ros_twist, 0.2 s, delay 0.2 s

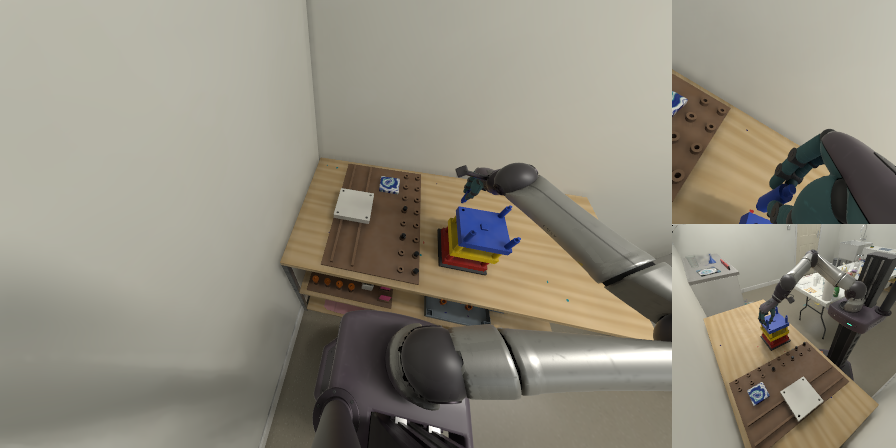R 580 -157 242, 11 -2 -99, 98 -16 11, 10, tips 15 34 124, 24 58 126, 6 60 125, -10 43 56, -22 42 51. Base. Camera 11 166 800, 54 12 -83, 21 -98 0

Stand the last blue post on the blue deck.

twist: {linear: {x: -0.001, y: 0.000, z: -0.005}, angular: {x: 0.00, y: 0.00, z: 0.00}}
gripper: {position: 0.000}
thumb: {thumb_x: 0.000, thumb_y: 0.000, thumb_z: 0.000}
index: {index_x: 0.000, index_y: 0.000, index_z: 0.000}
middle: {middle_x: 0.000, middle_y: 0.000, middle_z: 0.000}
ring: {ring_x: 0.000, ring_y: 0.000, ring_z: 0.000}
little: {little_x: 0.000, little_y: 0.000, little_z: 0.000}
cmd_vel: {linear: {x: 0.000, y: 0.000}, angular: {z: 0.00}}
